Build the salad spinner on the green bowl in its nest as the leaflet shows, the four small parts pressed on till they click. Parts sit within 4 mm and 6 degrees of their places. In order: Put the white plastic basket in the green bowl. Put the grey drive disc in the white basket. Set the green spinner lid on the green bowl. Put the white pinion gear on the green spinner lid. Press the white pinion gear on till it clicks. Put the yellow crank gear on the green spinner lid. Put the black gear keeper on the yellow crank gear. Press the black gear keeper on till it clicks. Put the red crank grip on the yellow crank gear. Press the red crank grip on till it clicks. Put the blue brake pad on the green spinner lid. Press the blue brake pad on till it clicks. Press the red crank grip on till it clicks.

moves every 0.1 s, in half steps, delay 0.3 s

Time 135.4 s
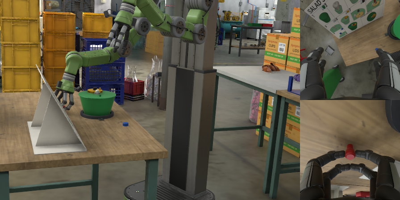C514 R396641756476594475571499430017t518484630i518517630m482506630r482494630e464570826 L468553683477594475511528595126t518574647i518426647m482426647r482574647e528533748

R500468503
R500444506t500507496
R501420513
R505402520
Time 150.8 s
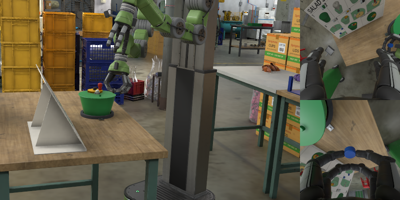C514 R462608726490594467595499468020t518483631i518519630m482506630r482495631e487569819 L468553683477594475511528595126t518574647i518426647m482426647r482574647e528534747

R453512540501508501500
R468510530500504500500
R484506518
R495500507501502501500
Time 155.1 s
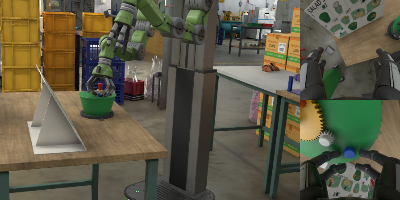C514 R445618740486594468591499459039t518473631i518529631m482523631r482478631e484574830 L468553683477594475511528595126t518574647i518426647m482426647r482574647e528534747

R501486501
R501480501500498500500
R501482501
R501486501
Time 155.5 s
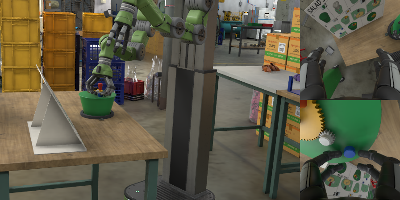C514 R445617740486594468591499459034t518475631i518525631m482525631r482476631e484574830 L468553683477594475511528595126t518574647i518426647m482426647r482574647e528534747

hold
hold
hold
Rt500505500i500495500m500495500r500506500
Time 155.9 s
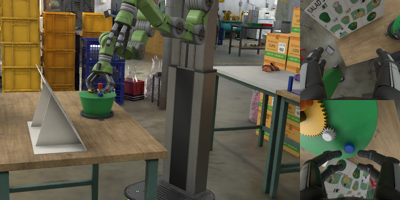C514 R445614740487594468591499460033t518475631i518525631m482525631r482476631e483573829 L468553683477594475511528595126t518574647i518426647m482426647r482574647e528534747

hold
Ri500495500m500495500
Rt500503500i500495500m500494500r500506500
Ri500495500m500495500r500506500
Rt500503500i500495500m500495500
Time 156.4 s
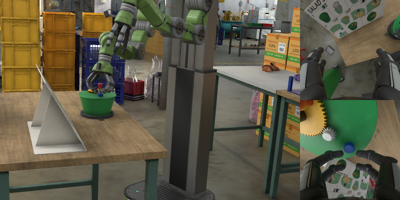C514 R445614740487594468591499460025t518479631i518520631m482520631r482481631e483573829 L468553683477594475511528595126t518574647i518426647m482426647r482574647e528534747

Rt500503500i500495500m500494500r500506500
Rt500504500i500495500m500494500r500506500
Rt500504500i500495500m500494500r500506500
Rt500504500i500495500m500494500r500506500
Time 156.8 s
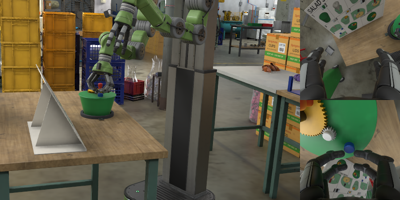C514 R445614740487594468591499460016t518482631i518515631m482515631r482487631e483573829 L468553683477594475511528595126t518574647i518426647m482426647r482574647e528534747

Rt500505500i500495500m500494500r500506500
Rt500505500i500495500m500495500
Rt500505499i500495500m500496499r500503499
Rt500505500
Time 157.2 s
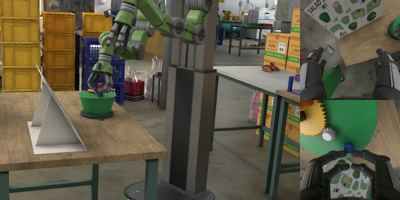C514 R445614740487594468591499460006t518487631i518509631m482508631r482493631e483573829 L468553683477594475511528595126t518574647i518426647m482426647r482574647e528534747

R500502503t500505500
R500506503t500501499i500497498m500496497r500504497
R501510501t500502498i500495497m500494497r500505497
R501514501t500506495i500488492m500487492r500512492
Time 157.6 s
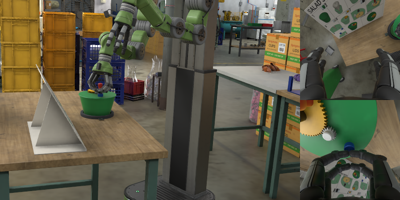C514 R445615740487594468591499460000t518493631i518506631m482507632r482494632e483573829 L468553683477594475511528595126t518574647i518426647m482426647r482574647e528534747

R501518501t500511493i500482488m500481487r500518487
R501520501t500512492i500480486m500479484r500521484
R500522503i500481488
R500524503m500480485
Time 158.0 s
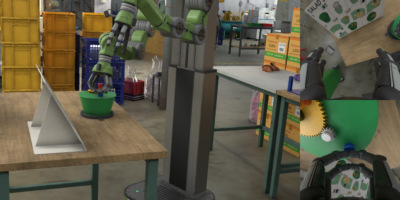C514 R445615740486594468591499460000t518494629i518504629m482506631r482494631e483573829 L468553683477594475511528595126t518574647i518426647m482426647r482574647e528534747

R500524503
Rt500511494
hold
hold
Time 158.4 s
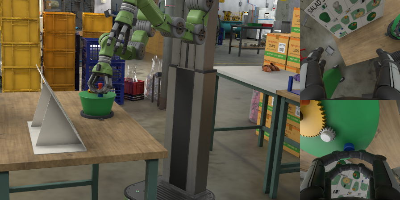C514 R445616740487594468591499459000t518494628i518504628m482505630r482495631e483573828 L468553683477594475511528595126t518574647i518426647m482426647r482574647e528534747

R500496503t500508497i500485493m500483490r500517490
R498468507t500492510i500505509m500503506r500497506
R488432519t500468517i500530516m500529515r500471515
R479408539t500461515i500543515m500541514r500459514
R469406558i500539510m500538510r500462510
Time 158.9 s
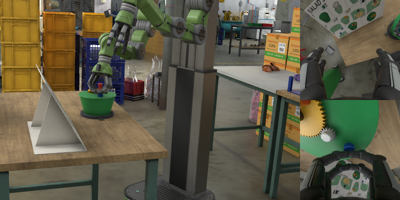C514 R445615740487594469591499460000t518493630i518504630m482505631r482495631e483573828 L468554683477594475511528595126t518574647i518426647m482426647r482574647e528534747

R460414569m500523503
R457428569r500491500
R461444561
R468468551t500498500
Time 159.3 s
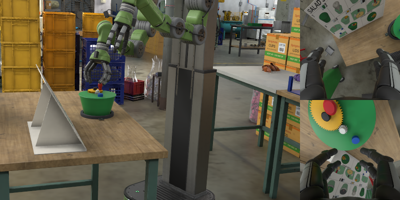C514 R439597749487594468591499460071t518455646i518543647m482543647r482457647e481569831 L468553683477594475511528595126t518574647i518426647m482426647r482574647e528534747

R474486540
R486496523
hold
hold
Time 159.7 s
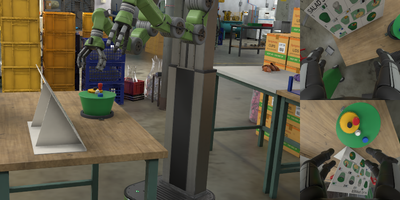C514 R431587761487594468591499460079t518453647i518548647m482548647r482452647e479567835 L468553683477594475511528595126t518574647i518426647m482426647r482574647e528534747

R503498503
R504502504500502500500t500503500i500497500m500498500r500503500
R518516508500512500500t500508494i500492494m500492495r500508494
R533532513501522499500t500512489i500488489m500488490r500512489
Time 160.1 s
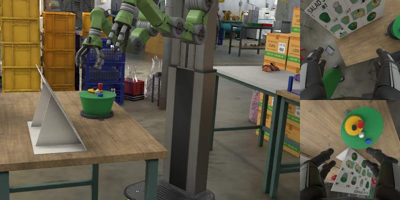C514 R430587763487594468591499460080t518452647i518548647m482548647r482452647e479567835 L468553683477594475511528595126t518574647i518426647m482426647r482574647e528534747

R538546514503532500500t500511488i500487485m500488486r500513485
R538554514501538501500t500512489i500489489m500489488r500511489
R532550511500532500500i500495494m500491493r500505494
R525538510500522500500i500497498m500496497r500503498
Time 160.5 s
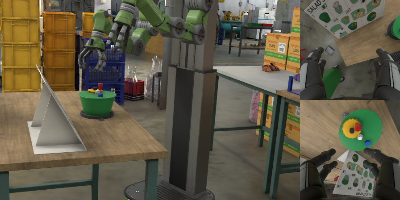C514 R434592764484594471586499449059t518462639i518537639m482538640r482463639e484571839 L468553683477594475511528595126t518574647i518426647m482426647r482574647e528534747

R514520506500512500500t500502499i500497499m500498499r500503499
Rt500499504i500495499m500496499r500505499
Rt500500504i500488496m500488496r500512496
Rt500497500i500499500m500499500r500501500
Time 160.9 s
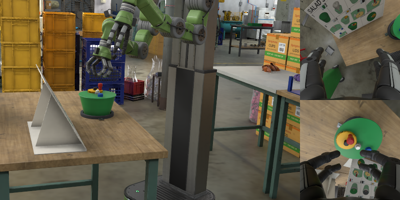C514 R440601766477594475573500432042t518472631i518530631m482529631r482470631e488575843 L468553683477594475511528595126t518574647i518426647m482426647r482574647e528534747

Rt500501497
R501502501t500501496i500502502m500503502r500498502
R501514501t500502498i500499501m500499501r500501501
R501528501499498501500t500505499
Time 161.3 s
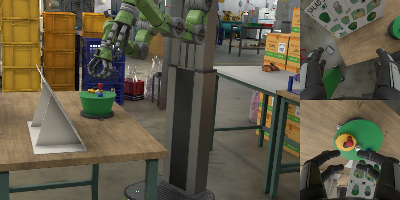C514 R440601767477594475573500432036t518470633i518523629m482523629r482477629e488575844 L468553683477594475511528595126t518574647i518426647m482426647r482574647e528534747

R501538501t500506499i500495498m500495498r500505498
R501540501t500510497i500489495m500489495r500511495
R501534501t500500499i500498499m500498499r500502499
R501524501t500499501i500503502m500503502r500497502
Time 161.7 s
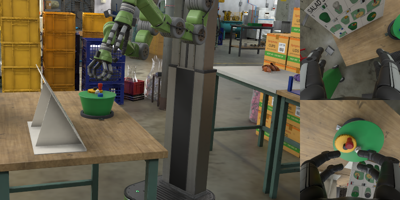C514 R440606766477594475573500432034t518474630i518524631m482524631r482476631e489576845 L468553683477594475511528595126t518574647i518426647m482426647r482574647e528534747

R501512501m500506503
hold
hold
hold
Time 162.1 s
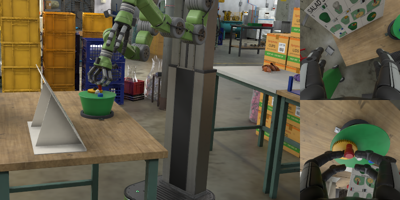C514 R440613766477594475573500432028t518477630i518521630m482521630r482479630e490578847 L468553683477594475511528595126t518574647i518426647m482426647r482574647e528534747

Rt500507500i500495500m500495500r500505500
hold
Ri500495500m500495500r500505500
Rt500503500i500495500m500495500r500505500
Rt500497500i500499500m500495500r500505500
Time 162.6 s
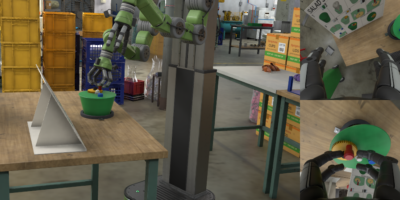C514 R440613766477594475574500432022t518482631i518520631m482520631r482480631e490578847 L468553683477594475511528595126t518574647i518426647m482426647r482574647e528534747

Rm500495500r500505500
Rm500495500r500505500
Rm500495500r500505500
Rm500495500r500505500
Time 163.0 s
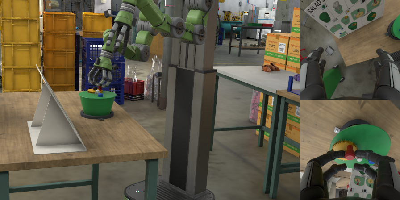C514 R440613766477594475574500432021t518481631i518518631m482514631r482485631e490578847 L468553683477594475511528595126t518574647i518426647m482426647r482574647e528534747

Rm500495500r500505500
Rm500495500r500505500
Rt500503499i500499499m500499499r500501499
Rt500506498i500494497m500496497r500504497
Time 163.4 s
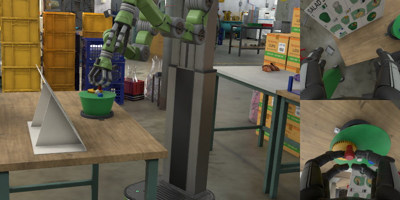C514 R440613766477594475574500432022t518480631i518518631m482509631r482491631e490578847 L468553683477594475511528595126t518574647i518426647m482426647r482574647e528534747

Rt500509497i500490496m500493495r500508495
Rt500508497i500488495m500490494r500510494
hold
Rt500508497i500488495r500509495
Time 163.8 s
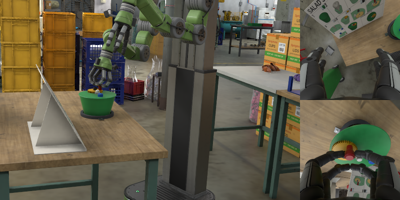C514 R440613766477594475574500432017t518483630i518516630m482506629r482494629e490578847 L468553683477594475511528595126t518574647i518426647m482426647r482574647e528534747

R501500501500496500500
hold
R501498504500496500500
R501498504500494500500
R500500503500494500500
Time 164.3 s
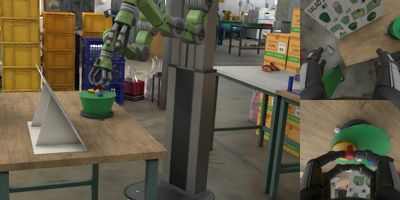C514 R440613766477594474575500434016t518484631i518516631m482506629r482494629e490578847 L468553683477594475511528595126t518574647i518426647m482426647r482574647e528534747

R501500501499496499500
R501500501499496499500
R500500503500496500500
hold
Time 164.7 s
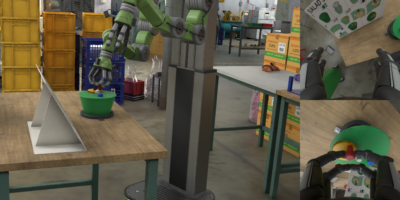C514 R440613766479594473577499436016t518484631i518516631m482506629r482494629e490578847 L468553683477594475511528595126t518574647i518426647m482426647r482574647e528534747

hold
R503498503500496500500
R503498503499492501500
R501500501499492501500
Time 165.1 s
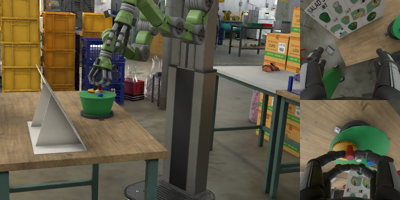C514 R440613767479594473578499438016t518484631i518516631m482506629r482494629e490578847 L468553683477594475511528595126t518574647i518426647m482426647r482574647e528534747

R501500501500494500500
R501500504500492500500
R501500504500492500500
hold
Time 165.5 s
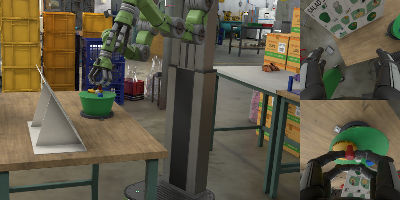C514 R440613767480594472582500442016t518484631i518516631m482506629r482494629e490578848 L468553683477594475511528595126t518574647i518426647m482426647r482574647e528534747

hold
Rt500505497i500491496m500493496r500507496
Rt500502499i500497499m500497499r500503499
Rt500499500i500501500m500501500r500499500
Rt500499500i500501500
Rt500498500i500502500m500502500r500498500
Rt500498500i500502500m500502500r500498500
Rt500494500i500505500m500507500r500493500
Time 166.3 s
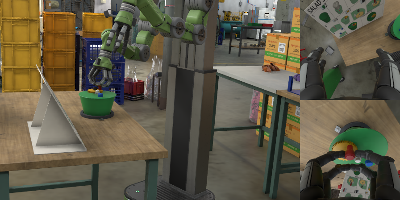C514 R441613767481594471583500445021t518482631i518519631m482508630r482492630e490578848 L468553683477594475511528595126t518574647i518426647m482426647r482574647e528534747

Rt500490501i500510499m500516500r500484500
Rt500487502i500514503m500521501r500479501
Rt500486506i500517510m500522506r500477506
Rt500485512i500514514m500520513r500482511
Rt500485513i500515511m500518515r500481515
Rt500488510i500512507m500513511
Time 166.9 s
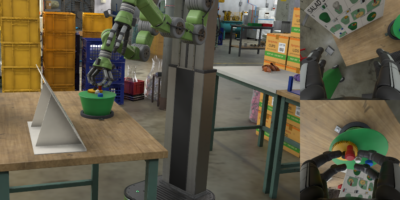C514 R441613767481594471583500445043t518471632i518529632m482524630r482477631e490578848 L468553683477594475511528595126t518574647i518426647m482426647r482574647e528534747

Rt500494504i500507503m500508505r500490506
Ri500502501r500496502
hold
Rm500501500
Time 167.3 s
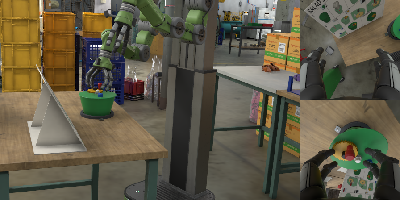C514 R441613767481594471583500445079t518453646i518548646m482546646r482455646e490578848 L468553683477594475511528595126t518574647i518426647m482426647r482574647e528534747

R501498501t500499500
R501494501
R501478501
R501456501
R499432501
